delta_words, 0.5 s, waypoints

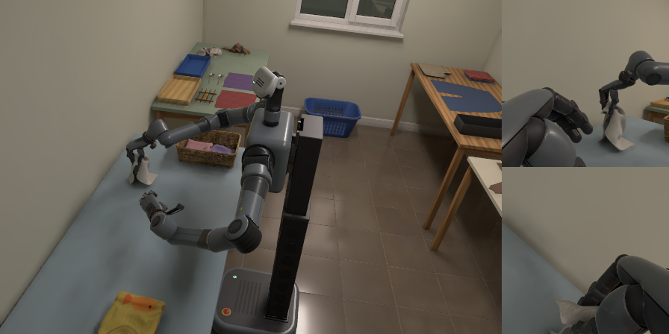R -458 1140 1616, -7 100 1, -100 -7 2, 2, tips 17 31 124, 24 50 125, 6 49 125, -13 48 121. L -279 1090 1274, 10 61 78, 79 43 -43, 44, tips 17 -17 124, 26 -76 125, 6 -77 124, -15 -77 121. Base. Camera 2098, 5 57 82, 100 -9 0

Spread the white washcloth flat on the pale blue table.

R right 2 up 13 near 2 ccw 1 tipleft 1 close 2t503532487i498481491m500489494r500500500 L up 1 away 1 tipaway 1 ccw 2 tipright 1 close 1t500500500i500500500m500500500r500501500 B500500500
